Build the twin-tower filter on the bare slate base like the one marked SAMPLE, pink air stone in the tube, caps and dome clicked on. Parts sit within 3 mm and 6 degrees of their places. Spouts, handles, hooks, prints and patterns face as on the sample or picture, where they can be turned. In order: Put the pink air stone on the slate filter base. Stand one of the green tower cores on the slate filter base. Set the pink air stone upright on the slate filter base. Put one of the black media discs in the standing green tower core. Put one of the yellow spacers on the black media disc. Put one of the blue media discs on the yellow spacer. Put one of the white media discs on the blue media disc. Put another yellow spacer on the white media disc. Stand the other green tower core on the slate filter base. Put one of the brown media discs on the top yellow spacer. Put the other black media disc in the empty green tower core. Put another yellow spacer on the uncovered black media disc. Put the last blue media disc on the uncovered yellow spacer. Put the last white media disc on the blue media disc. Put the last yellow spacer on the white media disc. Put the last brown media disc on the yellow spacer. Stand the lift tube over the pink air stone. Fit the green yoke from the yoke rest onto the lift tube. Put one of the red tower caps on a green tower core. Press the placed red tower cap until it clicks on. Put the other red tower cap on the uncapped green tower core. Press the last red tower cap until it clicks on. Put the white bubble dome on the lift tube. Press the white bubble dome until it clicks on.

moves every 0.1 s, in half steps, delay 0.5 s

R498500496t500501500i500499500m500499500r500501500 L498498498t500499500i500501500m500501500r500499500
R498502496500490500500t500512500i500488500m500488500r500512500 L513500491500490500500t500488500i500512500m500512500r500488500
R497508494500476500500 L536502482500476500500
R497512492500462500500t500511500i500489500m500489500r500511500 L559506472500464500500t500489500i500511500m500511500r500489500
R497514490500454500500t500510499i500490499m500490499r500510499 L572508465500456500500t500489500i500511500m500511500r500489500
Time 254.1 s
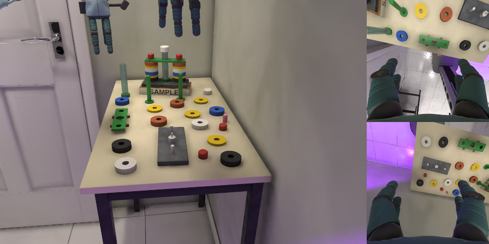C526 R496522413500600500469500595112t519434631i519566631m481566631r481434631e463478344 L436544472500600500531500405112t519566631i519434631m481434631r481566631e367502500

R497514490500452500500t500511500i500490500m500490500r500510500 L576508462500452500500t500489500i500511500m500511500r500489500
R495514491500452500500t500511500i500489500m500489500r500511500 L578508462500450498500t500489500i500511500m500511500r500489500
R495514491500452500500t500512500i500489500m500489500r500511500 L578508462500450498500t500490500i500511500m500511500r500489500
R495514491500452500500t500512500i500489500m500489500r500511500 L578508462500450498500t500496500i500506500m500506500r500494500
R497514492502452500500t500512500i500489500m500489500r500511500 L578508462500450498500t500482497i500527496m500527496r500473496e580472464
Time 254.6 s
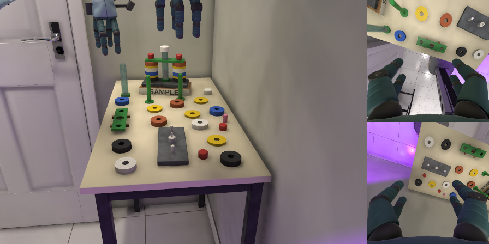C526 R496524412500600500452500588088t519448631i519553632m481553632r481447632e464479343 L445545468499600500547500412089t519552631i519447631m481447631r481553631e375497499

R497514492502454500500t500512500i500489500m500489500r500511500 L578508462500450498500t500496499i500506499m500506499r500494499
R497514490500454500500t500505500i500488500m500488500r500512500 L576508464502452498500t500481496i500529493m500529493r500471493
R495516489500454500500t500505500i500495500m500495500r500505500 L570508465502454498500t500507501i500491501m500491501r500509501
R497516492500452500500t500503500i500494500m500494500r500506500 L553506474500464498500
R497514492500452500500t500506499i500492498m500492498r500508498 L530502483
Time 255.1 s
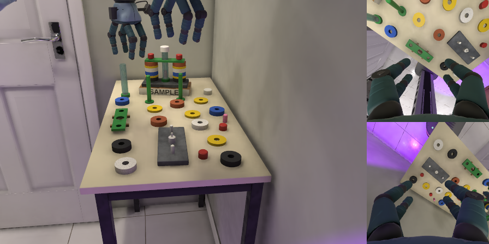C526 R495527411500600500425500566055t519466631i519537631m481537631r481463631e466480341 L461547461499600499576500434058t519537631i519463631m481463631r481537631e393490494

R495514491500452500500t500516495i500475492m500475492r500525492
R495514493500452500500t500507498i500489497m500489497r500511497 L500498496500498498500
R495514491500452500500t500496501i500504501m500504501r500496501
R497514492500454500500
R497514492500454500500
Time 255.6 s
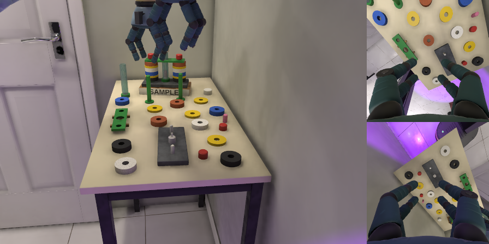C526 R495531410500600500407500536035t519475631i519526631m481526631r481474631e468482338 L475549455499600500591501459054t519536631i519466631m481466631r481534631e405488487

R497516492500452500500
R497516492500452500500
R497514492500452500500
R495514491500454500500
R497514492500454500500
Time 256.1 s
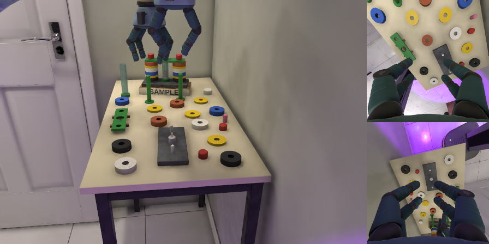C526 R494534409500600500400500502030t519476631i519523631m481523631r481477631e469484336 L475549455500600500592500460058t519537631i519463631m481463631r481537631e406488487

R495514491500452500500
R497514492500452500500
R497514492500452500500
R497514492500454500500
R495516491500452500500
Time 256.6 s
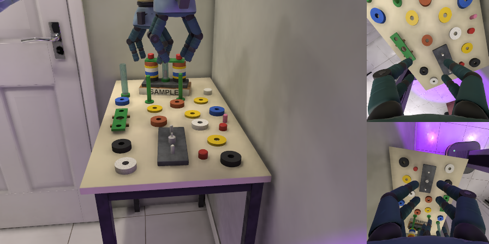C526 R494537407500600500405500468032t519475631i519524631m481524631r481476631e471487334 L475549455500600500592500460058t519537631i519463631m481463631r481537631e406488487

R495516491500452500500
R497514492502452500500
R497514492502454500500e505506494
R497514492500454500500
R497514492500452500500
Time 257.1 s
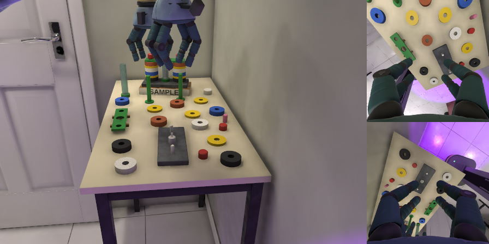C526 R494540406500600499422499437032t519475631i519524631m481524631r481476631e472489333 L475549455500600500592500460058t519537631i519463631m481463631r481537631e406488487

R495516491500452500500
R497516492500452500500
R497514492500454500500
R497514492500454500500
R495514491500452500500
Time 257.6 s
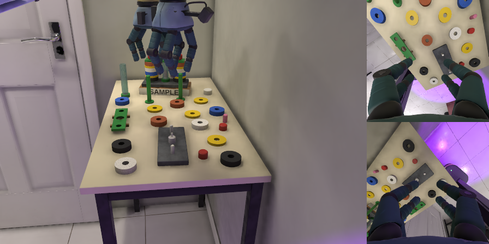C526 R493544405500600500449500414032t519475631i519524631m481524631r481476631e473491331 L475549455500600500592500460058t519537631i519463631m481463631r481537631e406487487

R495514491500452500500
R497510494500462500500
R498506496500478500500
hold
hold
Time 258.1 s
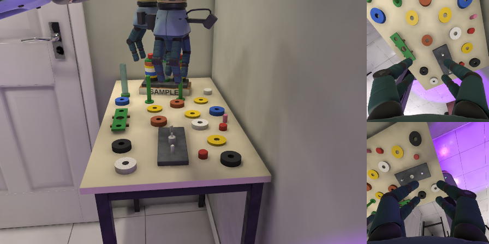C526 R493547404500600500481499402032t519475631i519524631m481524631r481476631e474493329 L475549455500600500592500460058t519537631i519463631m481463631r481537631e406487487

hold
hold
hold
R496498496
L496498498
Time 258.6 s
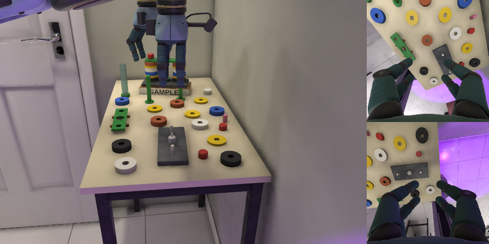C526 R493548403500600499498499400032t519475631i519524631m481524631r481476631e474494329 L475549455500600500592500460058t519537631i519463631m481463631r481537631e406487487

R496498496
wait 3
B500504497
B500514490
B500529481
B500542473
L495500512 B500551467
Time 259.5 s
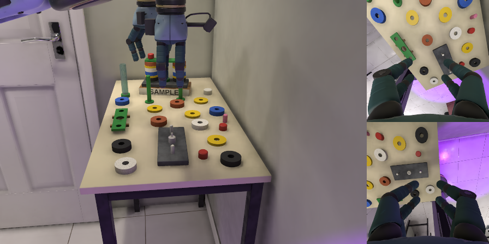C526 R492548403500600499498499400032t519475631i519524631m481524631r481476631e474494328 L475549455500600500592500460058t519537631i519463631m481463631r481537631e406487487

B500556464
B501556463
B501552466
B501543471
B500532479
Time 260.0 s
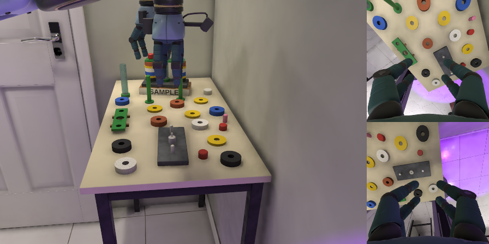C526 R490548409500600500491500400032t519475631i519524631m481524631r481476631e466494337 L476549462500600500588500453058t519537631i519463631m481463631r481537631e409487500

B500517488
B502509495
B508512494
B516524488
B523537481
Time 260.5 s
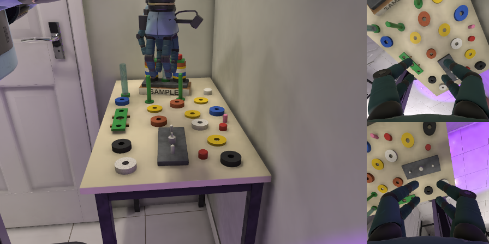C526 R486548420500600499479499402032t519475631i519524631m481524631r481476631e455494350 L479549475500600499583500444058t519537631i519463631m481463631r481537631e417487518

B529546477
B532551474
B532550475
B528545477
B522535482
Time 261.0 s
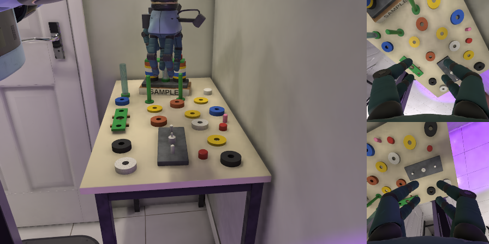C526 R491548424500600500475500403032t519475631i519524631m481524631r481476631e457494358 L486548479500600501580500440058t519537631i519463631m481463631r481537631e425487527

B515523488
B507510495
hold
hold
hold
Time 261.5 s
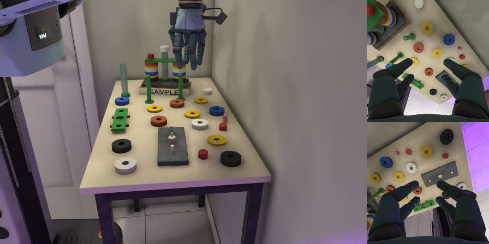C526 R505549441499600499467499405032t519475631i519524631m481524631r481476631e464494375 L504549496499600500575500434058t519537631i519463631m481463631r481537631e447487547

hold
hold
hold
hold
hold
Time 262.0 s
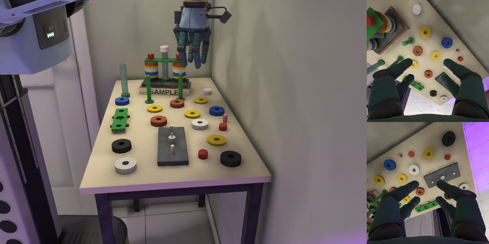C526 R505548441500600500467500406032t519475631i519524631m481524631r481476631e465494377 L505548496500600500574500433058t519537631i519463631m481463631r481537631e450487549

hold
hold
hold
R509520511498492496500 L487520513504494496500
R520544524499484492500 L473540527511486491500
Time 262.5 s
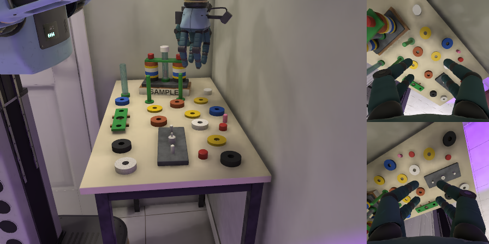C526 R506548442500600500467499406032t519475631i519524631m481524631r481476631e465494377 L506548497500600500574500433058t519537631i519463631m481463631r481537631e450487549

R534572542497476488500 L457566548516478486500
R543588553498470484500 L447582559520474484500
R548598559498466482500 L443594562522472484500
R552602560498464480500 L446598557524472484500e485538531
R552604558500462480500 L459590542521476488500e498538518
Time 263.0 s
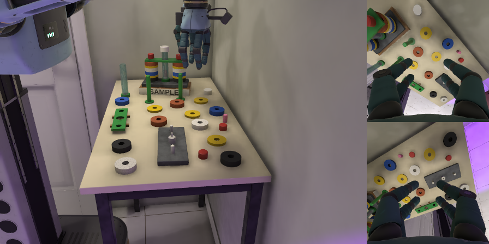C526 R507551443501600499470499405032t519475631i519524631m481524631r481476631e466495379 L504551499501600502576500435058t519537631i519463631m481463631r481537631e449488551

R552604558500462480500 L473576525515484492500
R549606553502462480500 L487550511509490495500
R545604551502464480500 L494524501504496498500
R534594538502472482500 L496506500
R522578524504480484500
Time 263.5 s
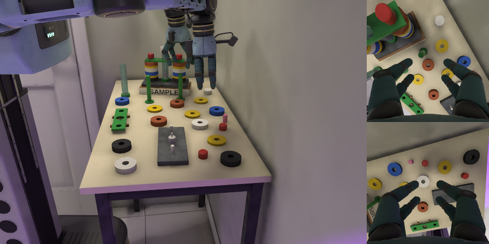C526 R518571455512599499493499400033t519475631i519524631m481524631r481476631e469506393 L494570511511598519587500451058t519537631i519463631m481463631r481537631e443494559

R509550511503488490500
R502524504
hold
hold
hold
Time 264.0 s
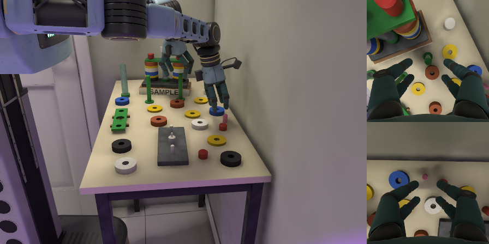C526 R527592465523597503516499401033t519475631i519524631m481524631r481476631e467519405 L493577513512597523589500455058t519537631i519463631m481463631r481537631e445496558

hold
R498516496
R498530496
R498536496
R500526496
R498514498
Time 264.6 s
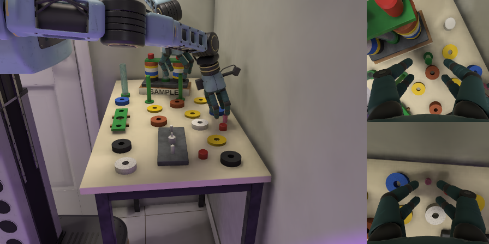C526 R528595466525597505519500402033t519475631i519524631m481524631r481476631e467521406 L493577513511597523589500455058t519537631i519463631m481463631r481537631e445496558

hold
hold
hold
R496500498t500512500i500489500m500489500r500511500
R496502498
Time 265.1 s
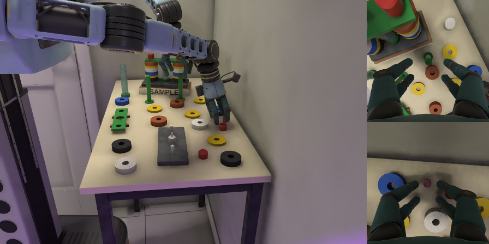C526 R528601465525597505518500402033t519475631i519524631m481524631r481476631e466524408 L493577513511597523589500455058t519537631i519463631m481463631r481537631e445496558

Rt500512500i500488500m500488500r500512500
Rt500503499i500496499m500496499r500504499
Rt500507497i500489496m500489496r500511496
R496496498t500512494i500481491m500483492r500517492
R494476495t500508497i500487495m500490496r500510496
R489452491t500506498i500491496m500498499r500502499
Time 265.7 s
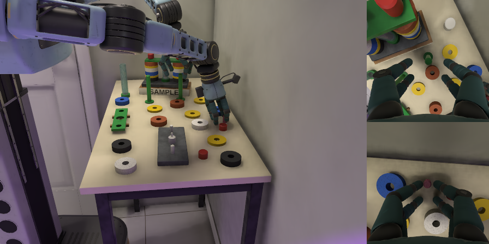C526 R528602465525597505519500402013t519486631i519515631m481515631r481485631e466524408 L493577513511597523589500455058t519537631i519463631m481463631r481537631e445496558

R469434471500504500500
R443430448500506500500i500490496m500497499r500503499
R422442425500508500500t500508497i500487495m500494498r500506498
R409456414t500510496i500485493m500492496r500508496
R403470409500508502500t500511495i500482492m500490495r500510495
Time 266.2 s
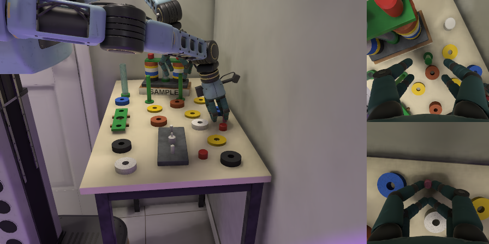C526 R527599465525597505519500402010t519487630i519513630m481506628r481494628e467522406 L493577513511597523589500455058t519537631i519463631m481463631r481537631e445496558

R401478409500508502500t500513495i500480491m500488494r500512494
R401482407500508502500t500514493i500478489m500486492r500514492e476462401
R399484407500508502500
R399490407498508504500t500513494
R403496411498508504500m500487493r500513493
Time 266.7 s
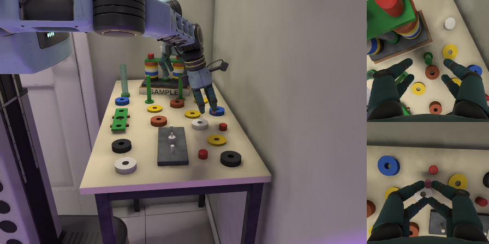C526 R513587451527596504514500401009t519488630i519513630m481506628r481494628e469510383 L493577513511597523589500455058t519537631i519463631m481463631r481537631e445496558

R421510427
R441522445500504502500
R465522468
Rt500511496i500481491m500490495r500510495
Rt500506498i500488495m500497498r500503498
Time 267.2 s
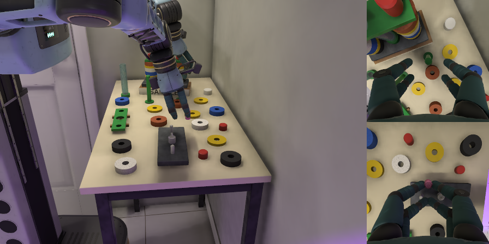C526 R493584433527596503509500400009t519488630i519513630m481505628r481495628e462503362 L493577513511597523589500455058t519537631i519463631m481463631r481537631e445496558

Rt500504499i500491497m500499500r500501500
hold
Rr500502499
R496502500t500506498m500498499
R492506499
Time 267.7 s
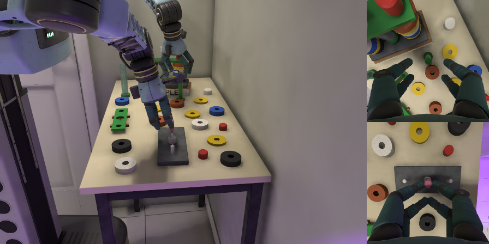C526 R485588425526596502507500400009t519488630i519513630m481506628r481494628e459504355 L493577513511597523589500455058t519537631i519463631m481463631r481537631e445496558

R492512499
R492518497
R496518498
hold
R498506500
Rt500507497i500488495m500495498r500504498
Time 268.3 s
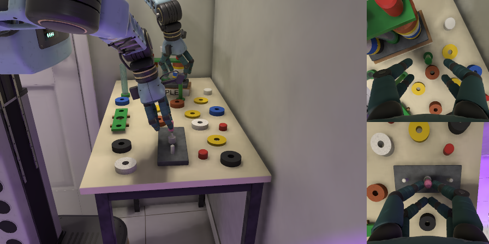C526 R484589425526597502507500400010t519487631i519514631m481507628r481493628e459505355 L493577513511597523589500455058t519537631i519463631m481463631r481537631e445496558

Rt500508497i500485494m500493497r500507497
Rt500510496i500483492m500491495r500509496
Rt500511495i500481491m500489494r500511494
Rt500513494i500478488m500486492r500514492
R498508498i500478489
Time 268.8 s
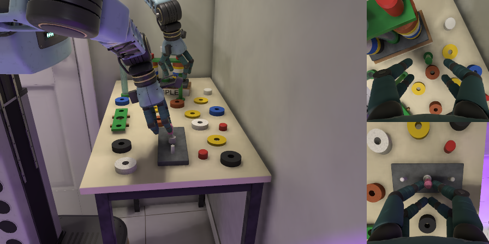C526 R484591425526596502507500400010t519488630i519514631m481507628r481493628e459506355 L493577513512597523589500455058t519537631i519463631m481463631r481537631e445496558

R498514498r500513493
R498518498m500487493
R500520498
R502516498500502502500
hold
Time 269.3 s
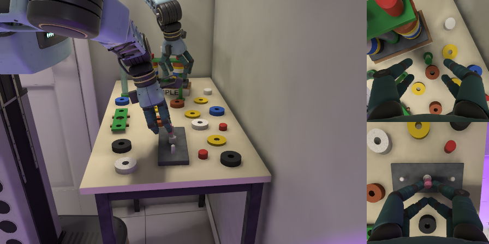C526 R484591425527596502507500400008t519488630i519513630m481505628r481494627e459506355 L493577513511597523589500455058t519537631i519463631m481463631r481537631e445496558

hold
R498502498
hold
hold
Rt500507498i500489496m500493497r500507497 L498520498t500488500i500512500m500512500r500488500e508516497
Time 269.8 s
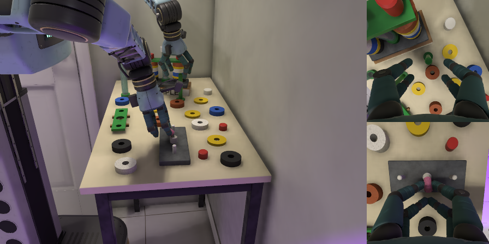C526 R484594425526596502507500400008t519488630i519513630m481505628r481494627e460507356 L493577513511597523589500455058t519537631i519463631m481463631r481537631e445497558

R498498500t499500500i500499500m500499500r500499500 L498538498e510530499
Rt500498500i500502500m500502500r500498500 L498540498t500488500i500512500m500512500r500488500e513528495
R500492498t500496500i500504500m500504500r500496500 L498526498t500488500i500513500m500513500r500487500e508520497
R506470497500494498500t500489500i500510500m500513501r500488501 L498510498t500488500i500513500m500513500r500487500
R517444492501488494500t500475501i500524500m500527503r500474503 Lt500488500i500513500m500513500r500487500
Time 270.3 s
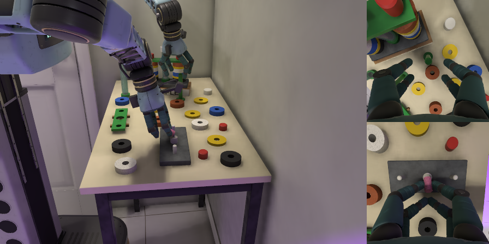C526 R484594425526597502506500400009t519488630i519513630m481506628r481494627e460508356 L493577513512597523589500455055t519536631i519464631m481464631r481536631e445497558

R550438481501480488500t500467501i500533500m500537503r500463503e479466474 Lt500496499i500507498m500507498r500493498
R586448469501472486500t500466500i500535500m500540502r500460502e475472469 Lt500487494i500520491m500520491r500480491
R615470458502468484500m500529500e477486469 Lt500478488i500533480m500532481r500468481
R630486454504464482500m500518499r500483499e482502476 L498496498t500472484i500539473m500536474r500464474
R634500452506464481500m500508499r500492499e488512481 L498474498t500474485m500530478r500471478
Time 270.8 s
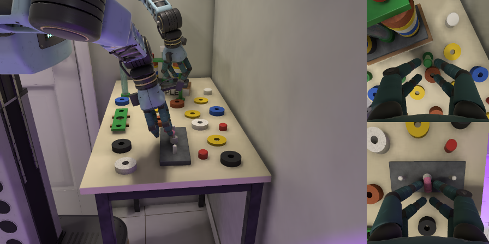C526 R485590425527596503509500400031t518476631i519523631m481517629r481483629e459505355 L493583513511597523589500455016t519516631i519484632m481484632r481516632e446501558

R632510452506464481500 L497450494t500475486m500529478
R628524451508464481500 L497426474
R620538454508466481500 L494416447
R590554465508470483500 L493428415502500500500
R557562476505478487500 L490448390
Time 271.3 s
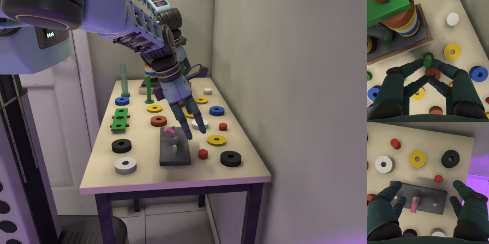C526 R508583418535593512532500405099t518442631i519557631m481557631r481444631e455503349 L493582512511597523589500455009t519512629i519487630m481495627r481505627e446501558

R525550489 L489472376e564474410
L486486370e563480400
L486494370
L486496370
L488498370
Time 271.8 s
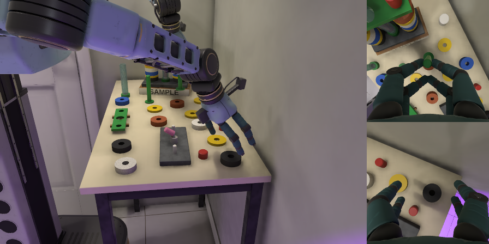C526 R531592410541588526553500415099t518442631i519558631m481558631r481442631e456511350 L492567500512596523589500455009t519512629i519487630m481495627r481505627e450494552

L488500368
L488500368
L486500368
L488504370
L487510376
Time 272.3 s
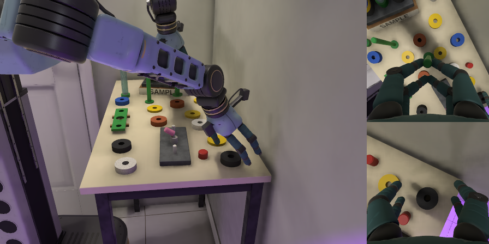C526 R532595409542587527554500416099t518442631i519558631m481558631r481442631e456513350 L490565473511596524589501455009t519512629i519487630m481495627r481505627e462492530

L491522400
L492530429
L496526461
hold
L500504498498498498500
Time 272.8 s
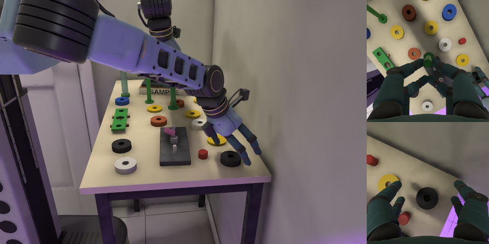C526 R532595409542587527554500416099t518442631i519558631m481558631r481442631e456513350 L488566445511596524589501455009t519512629i519487630m481495627r481505627e467495505

hold
hold
L498498502
hold
hold
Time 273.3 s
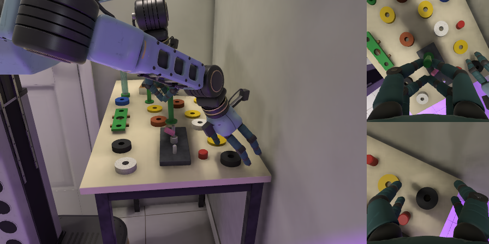C526 R532595409542587527554500416099t518442631i519558631m481558631r481442631e456513350 L487570435511596524590500456009t519512629i519487630m481495627r481505627e466498495

R498498504 L497498506
hold
R498498504 Li500539472
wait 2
L508508505500500504500
L513516507499500508500
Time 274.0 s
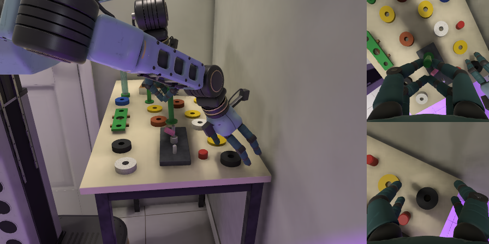C526 R532595409542587527554500416099t518442631i519558631m481558631r481442631e456513350 L487570436512596524590500456009t519512629i519487630m481495627r481505627e466498496

L513522507
L505522507
L500516504
L498508502
hold
hold
